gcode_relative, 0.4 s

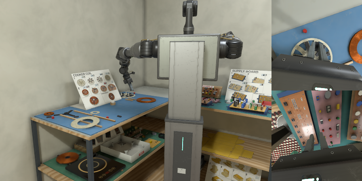R 551 -101 958, -1 0 -100, 94 -34 -1, 19. L 624 536 910, 24 -31 -92, -79 -61 0, 13. Base. Camera -1349 -47 1312, 94 26 -20, 26 -96 -1

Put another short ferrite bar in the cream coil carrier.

T2 G91 G1 X0.0 Y-0.1 Z-4.1 A0.0 B0.0 C0.0 S7.1
